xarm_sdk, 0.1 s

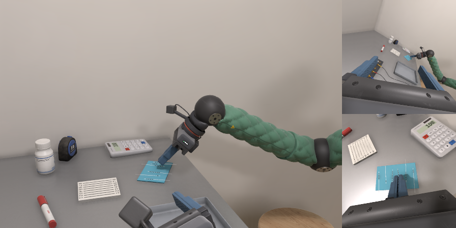R 875 -111 38, 62 20 -76, 31 -95 0, 1. L 670 433 218, 69 -71 -17, -65 -70 28, 110. Camera 468 820 516, 36 -88 -31, -93 -38 0
right.set_servo_cartesian([874.8, -110.6, 37.7, 179.7, -40.6, 18.3])
right.set_gripper_position(8)
left.set_servo_cartesian([669.7, 432.7, 218.2, 121.2, -70.9, 14.5])
left.set_gripper_position(850)

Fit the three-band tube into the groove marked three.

right.set_servo_cartesian([880.6, -100.3, 41.3, 179.7, -40.5, 19.8])
right.set_gripper_position(38)
left.set_servo_cartesian([669.7, 432.8, 218.1, 121.3, -71.0, 14.4])
